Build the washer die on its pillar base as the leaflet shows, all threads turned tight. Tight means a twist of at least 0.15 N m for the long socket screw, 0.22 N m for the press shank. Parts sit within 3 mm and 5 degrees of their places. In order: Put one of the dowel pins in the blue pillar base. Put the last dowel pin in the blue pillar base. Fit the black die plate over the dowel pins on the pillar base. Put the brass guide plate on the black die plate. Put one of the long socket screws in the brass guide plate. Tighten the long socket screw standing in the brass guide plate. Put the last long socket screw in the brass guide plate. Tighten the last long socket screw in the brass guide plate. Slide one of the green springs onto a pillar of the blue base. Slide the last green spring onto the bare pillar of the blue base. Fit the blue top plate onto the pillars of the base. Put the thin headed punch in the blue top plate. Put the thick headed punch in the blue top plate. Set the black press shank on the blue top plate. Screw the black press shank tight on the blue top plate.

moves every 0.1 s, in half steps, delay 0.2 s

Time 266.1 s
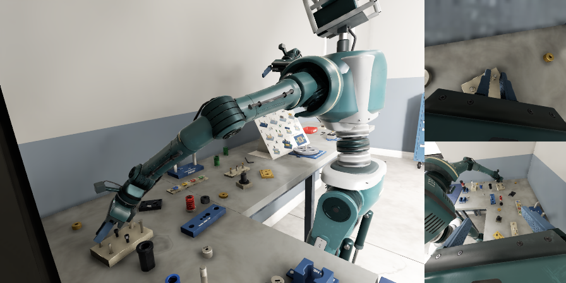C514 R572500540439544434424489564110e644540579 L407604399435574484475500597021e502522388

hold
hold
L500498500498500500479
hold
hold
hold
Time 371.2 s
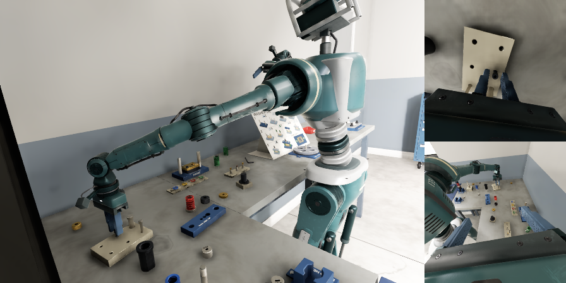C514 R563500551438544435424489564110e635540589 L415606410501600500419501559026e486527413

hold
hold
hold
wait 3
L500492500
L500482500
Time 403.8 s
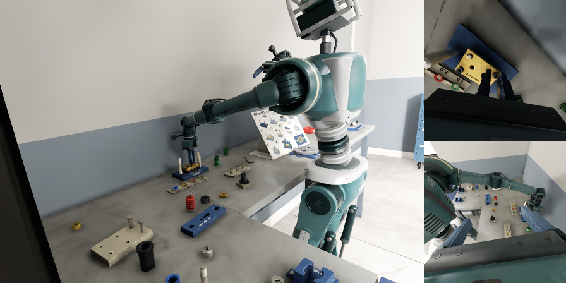C514 R563500551438544435424489564110e635540589 L464602551500600500513500599019e497529486

L500500500500386500500e502510500
L500500500500386500500
L502502500498386500500
L500500500500386500500
L500500500500390500500
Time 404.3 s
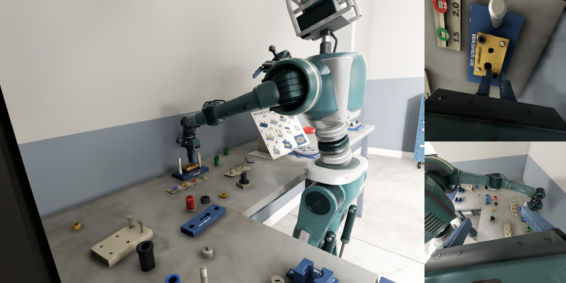C514 R563500551438544435424489564110e635540589 L464603551500600500418500557019e498531486

L498500500500402500500
L502500500500420500481
L500500500500454500500
L498500500500484500500
hold
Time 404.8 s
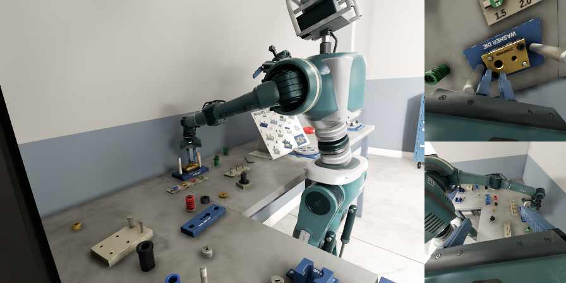C514 R563500551438544435424489564110e635540589 L464602551500600500402500481013e498531486

L498500500500506500500
L498500500500534500500
L498500500500566500500
L498500500500590500500
L498500500500604500500
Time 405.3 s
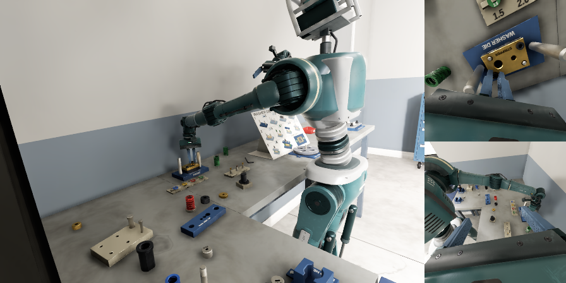C514 R563500551438544435424489564110e635540589 L464602551500600500400500505012e498531486

L498500500500608500500
L498500500500610500500
L498500500500610500500
L498500500500612500500
L498500500500610500500
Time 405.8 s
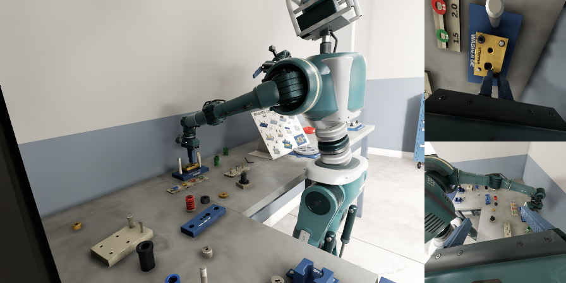C514 R563500551438544435424489564110e635540589 L464603551500600500453500588012e498530486

L498500500500610500500
L498500500500610500500
L498500500500610500500
L498500500500610500500
L500500500500610500500
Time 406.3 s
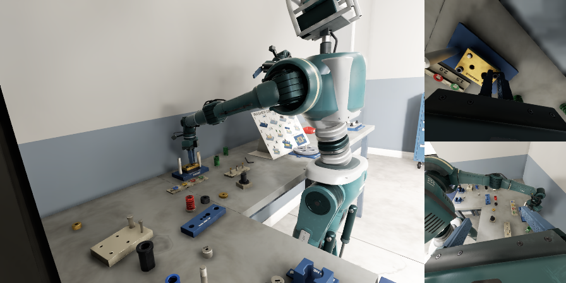C514 R563500551438544435424489564110e635540589 L464603551500600499554500584012e498530487

L500500498500612500500
L500500498500612500500
L500500500500612500500
L498500500500610500500
L498500500500598500500
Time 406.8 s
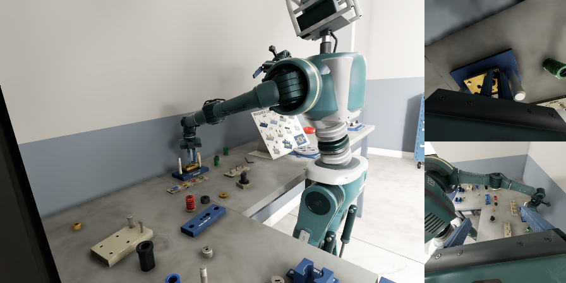C514 R563500551438544435424489564110e635540589 L464603551500600500600500495013e498529486

L498500500500580500500
L498500500500544500500
L498500500500516500500
hold
hold
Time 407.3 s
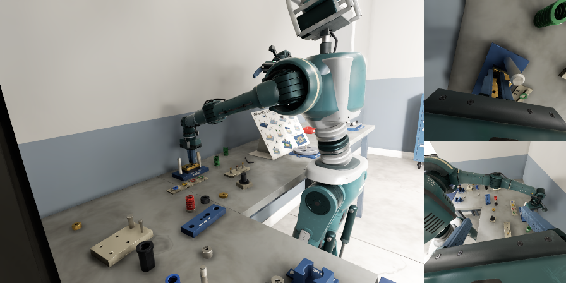C514 R563500551438544435424489564110e635540589 L464603551500600500581500441012e498529486

L500500500500544500500
L500500500500582500500
L500500502500560500500
L500500502500522500500
hold
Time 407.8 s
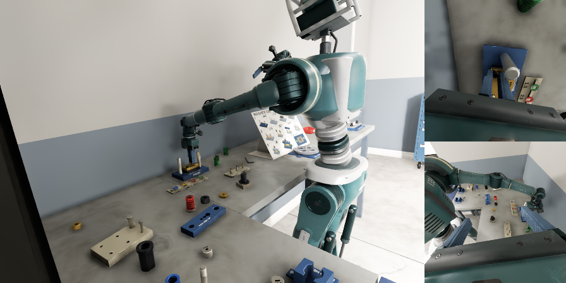C514 R563500551438544435424489564110e635540589 L464603551500600499552499415012e498529487

hold
L500500500500546500500
L500500500502584500500
L500500500500562500500
L500500500500522500500
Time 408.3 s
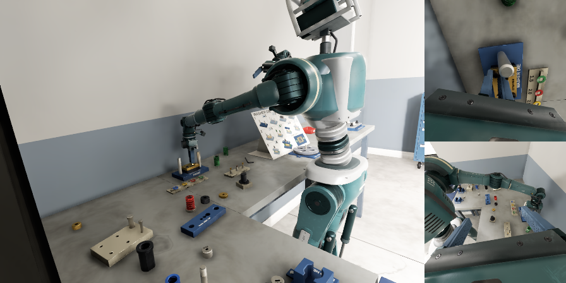C514 R563500551438544435424489564110e635540589 L464603551500600500521500402013e497529486

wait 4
L502500500
hold
hold
L500500498
L499500496500500500510
L499500496500500500506
hold
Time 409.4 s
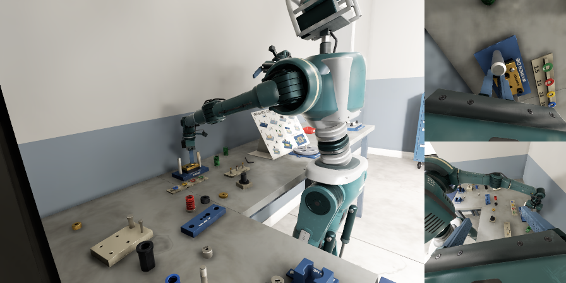C514 R563500551438544435424489564110e635540589 L464603551500600500511500401012e497529486

hold
hold
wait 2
L500494500
L500490500
L500486500
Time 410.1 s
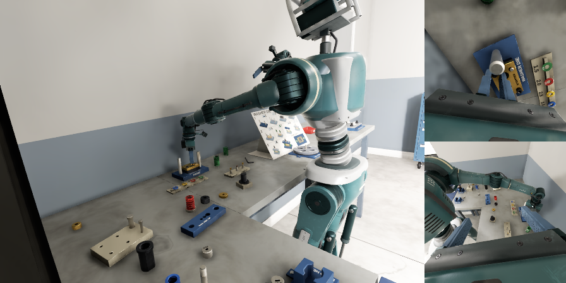C514 R563500551438544435424489564110e635540589 L464603550500600500511500401018e497529485

L500478500500498500530
L502450502502496500500
L508422503504490499500
L525422510514468498500
L542440518525442497500
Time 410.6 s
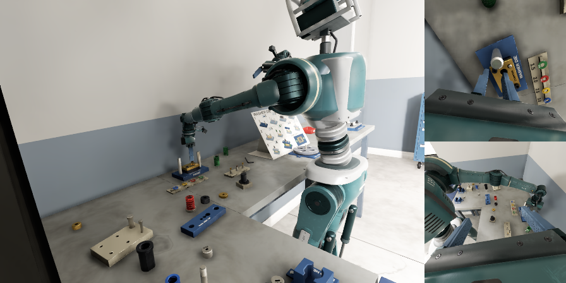C514 R563500551438544435424489564110e635540589 L464593551500600501514501401037e492523481

L549466521531428494500
L555484524536424491500
L557494526536422487500
L557494526537424481500
L557492524538426475500
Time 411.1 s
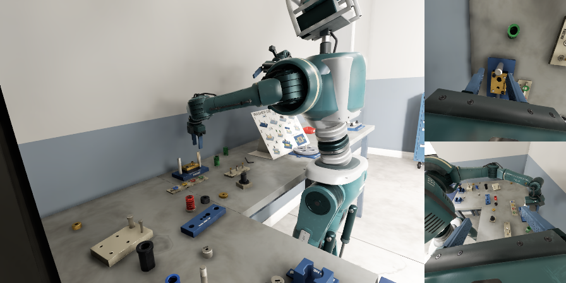C514 R563500551438544435424489564110e635540589 L477582556496596527567522429048e485523465

L557492524540428471500
L555498524541430466500
L551508522538436463500
L538538516528452472500
L527566510521468481500
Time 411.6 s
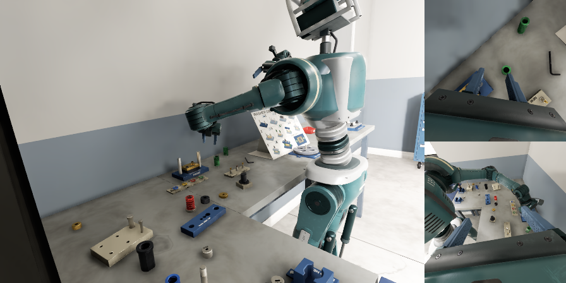C514 R563500551438544435424489564110e635540589 L492580563492582556599512496048e485533457

L513566506512484490500
L502550502
L500528500
hold
hold
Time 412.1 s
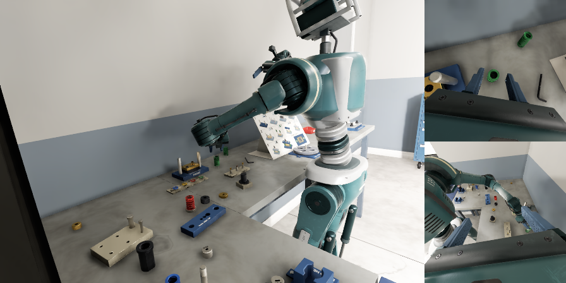C514 R563500551438544435424489564110e635540589 L497595565489576565598499518048e489544456

hold
hold
L499516504
L501530510
L500534512
L499528510
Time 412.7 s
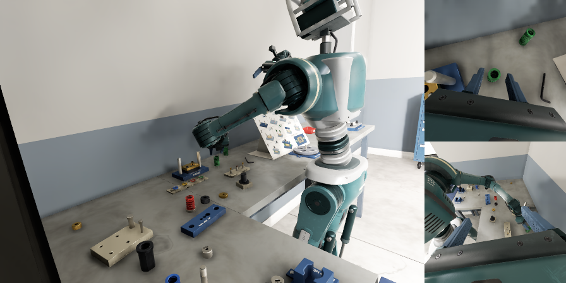C514 R563500551438544435424489564110e635540589 L497598566489576564598499518048e490545457

L499524508
L499520506
L499512504
L500502502500498500500
hold
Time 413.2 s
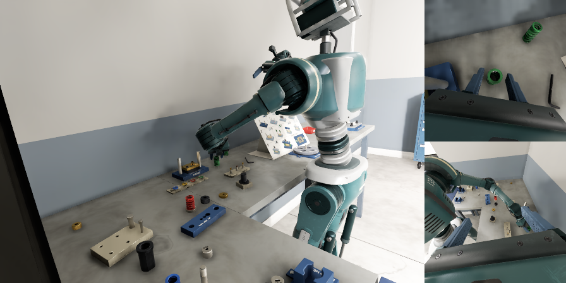C514 R563500551438544435424489564110e635540589 L497604568489576564598499517048e492548459

L500500500
hold
L500500500500500500460
L500500500500500500460
L500500500500500500460
L500500500500500500464
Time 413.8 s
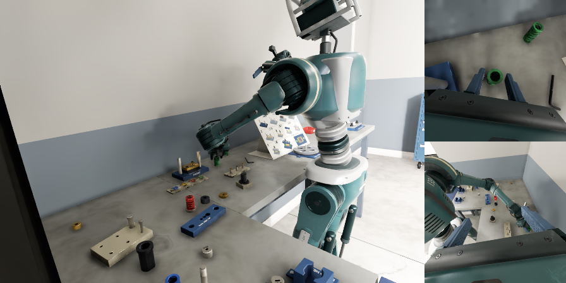C514 R563500551438544435424489564110e635540589 L497604568489576564598499518036e492548459

hold
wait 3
L500494500
L500490500
L500484500
L500478500
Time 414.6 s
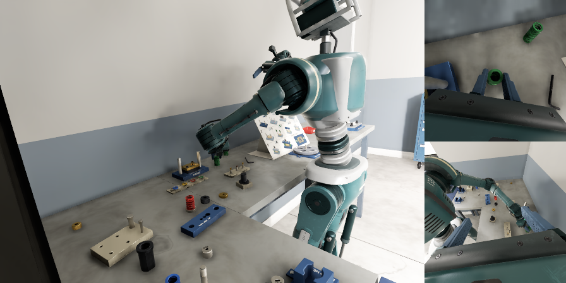C514 R563500551438544435424489564110e635540589 L497603568489576564598499518031e492548459

L498452500
L496426497
L489410490500498500500
L477406480500494500500
L460418466500490500500
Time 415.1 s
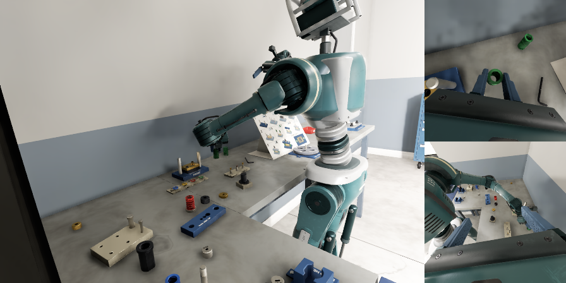C514 R563500551438544435424489564110e635540589 L496588567488576564598499519031e488542457

L446434452500486500500e476460456
L434452442500484500500
L426468437500482500500
L423482434500480500500
L425492433500480500500
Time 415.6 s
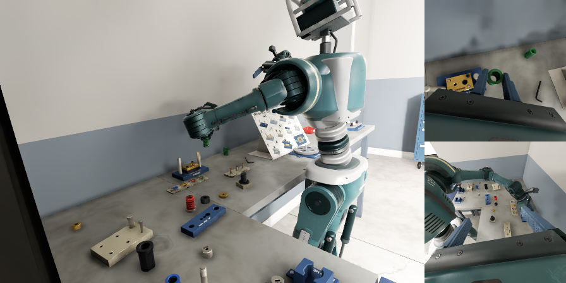C514 R563500551438544435424489564110e635540589 L480571553479576562595499532031e483532444

L423496432500480500500
L421498430500480500500
L425502435500482500500
L432506440500482500500e502484456
L457514461500488502500
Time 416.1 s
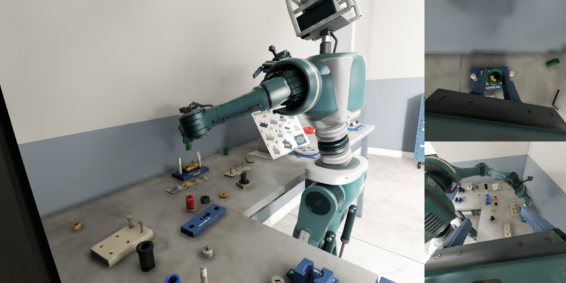C514 R563500551438544435424489564110e635540589 L459570534469576557587499549031e482529428

L479522481500494502500
L491518493
L494510497
hold
hold
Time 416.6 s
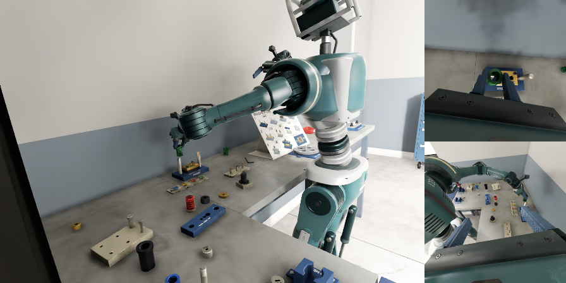C514 R563500551438544435424489564110e635540589 L452574529465576555584499555031e483528424

hold
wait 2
L497502508
L491506517
L489508519
L492510513
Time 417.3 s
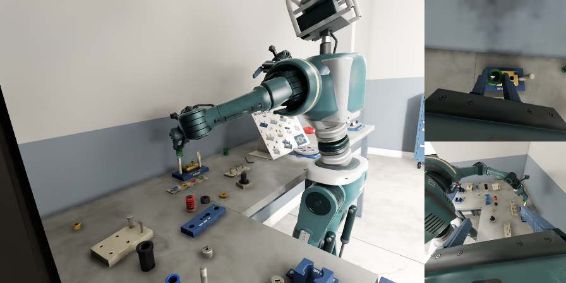C514 R563500551438544435424489564110e635540589 L451575530465576555584499554031e483529426

L495510505
L498508500
L500508500
L500512500
L500524500
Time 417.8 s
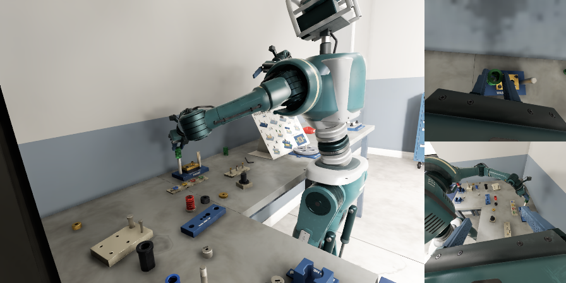C514 R563500551438544435424489564110e635540589 L450578532465576555584500554031e483530428

L500538500
L502544500
L502544500
L500544500
L500546500
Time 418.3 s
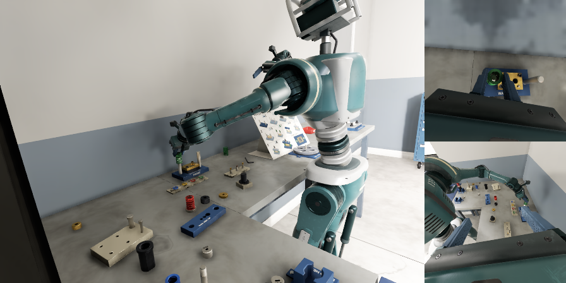C514 R563500551438544435424489564110e635540589 L450587532465576555584499554031e484534429

L500546500
L500542500
L500528498
L500510500
L500502500
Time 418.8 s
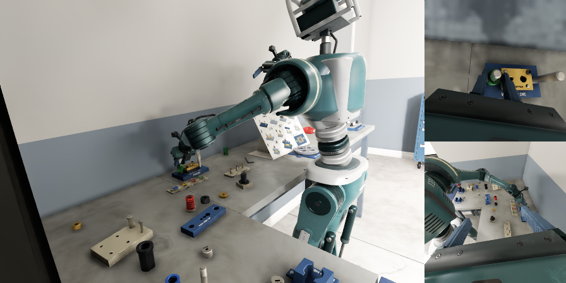C514 R563500551438544435424489564110e635540589 L450599532465576555584499555031e485539431

hold
hold
L500502500500500498510
L500502500500500498509
hold
hold
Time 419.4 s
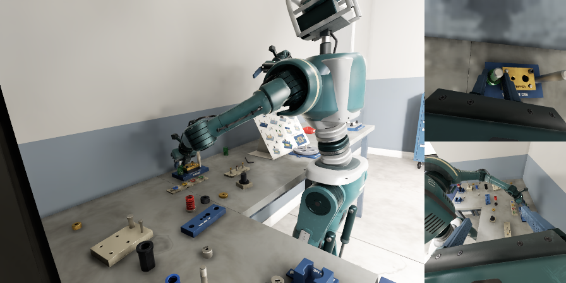C514 R563500551438544435424489564110e635540589 L450600532465576555584499555040e485539431

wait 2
L500492500
L500484500e496488497
L500478500e494484497
L500472500500500500508
L502450500
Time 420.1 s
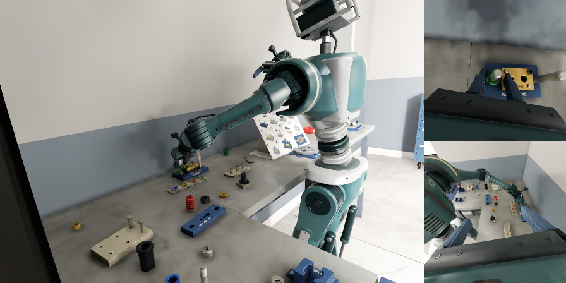C514 R563500551438544435424489564110e635540589 L450597532465576555584499555040e485537430

L505424507
L521422525500504502500
L538432548502508502500
L551456566504510501500
L560480575504510501500
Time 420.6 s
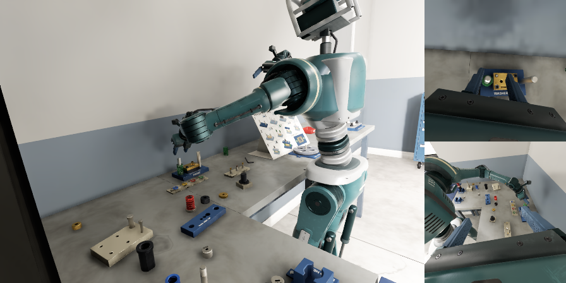C514 R563500551438544435424489564110e635540589 L454579538466575557585499552048e483532432

L564500578504510503500e503512563
L564512578504512503500
L566516578504512501500
L566518578504512501500
L564518578504512503500
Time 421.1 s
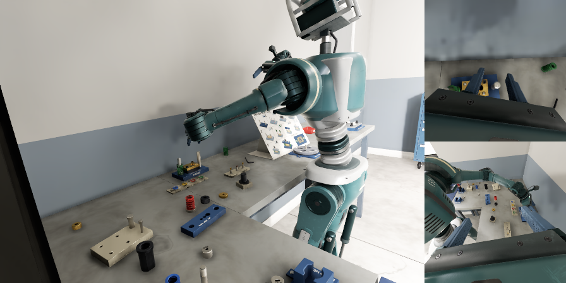C514 R563500551438544435424489564110e635540589 L472578559472573563590498543048e485536449

L564518578504512503500
L564518576506512501500
L566518576506512501500
L564518576504512503500e535508568
L564520578504512503500e540506570
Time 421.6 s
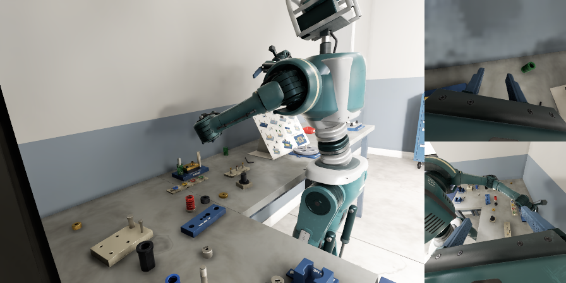C514 R563500551438544435424489564110e635540589 L490583581478569569595498532048e492542468

L564518578504510503500e545502569
L564518576504510501500e551504568
L560520571504512501500
L554526562504510503500
L536530542504506503500
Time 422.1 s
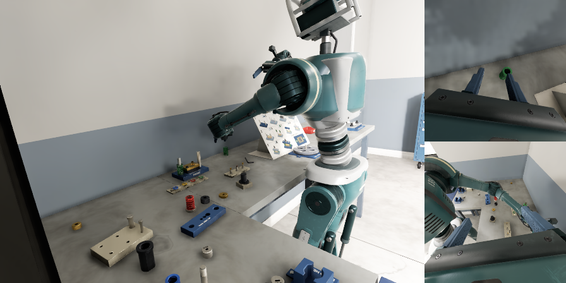C514 R563500551438544435424489564110e635540589 L508589602485567573598499521048e506543488

L519534521502504500500
L505522507
hold
hold
hold
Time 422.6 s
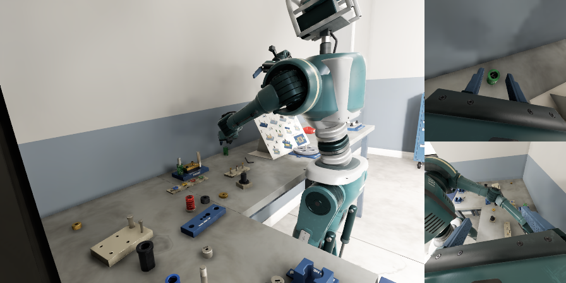C514 R563500551438544435424489564110e635540589 L513595608487565574598500518048e513545494

hold
L499514506
L498528512
L498534514
L498528512
L499524510
L499520510
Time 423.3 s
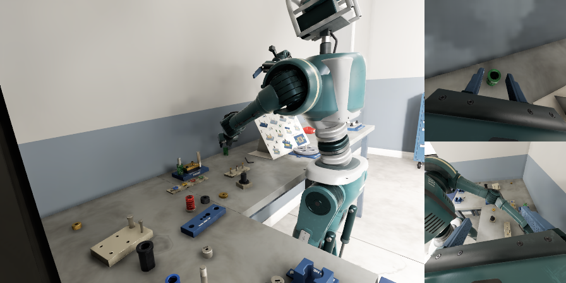C514 R563500551438544435424489564110e635540589 L513601611487566574598500518048e519546497

hold
hold
hold
L498500500
L500500500498500500460
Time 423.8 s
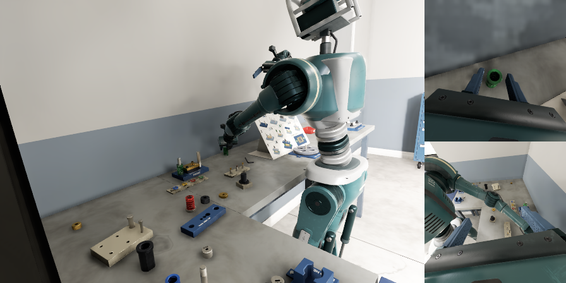C514 R563500551438544435424489564110e635540589 L513604612487565574598500518048e522546499

L500500500498500500460
L500500500500500500460
L500500500500500500465
hold
hold
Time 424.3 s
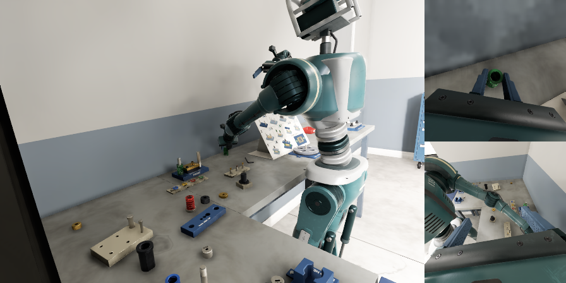C514 R563500551438544435424489564110e635540589 L513604612487566574598500518032e522545500

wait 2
L500496500
L500490500
L500484500
L496480497
L488462482
L475446460502498500500
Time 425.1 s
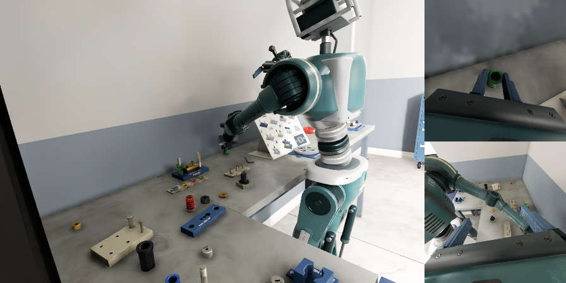C514 R563500551438544435424489564110e635540589 L513602612487566574598500518031e520545499

L460448438
L453456422
L449462416498498500500
L451466416e437486418
L449464416e441480417
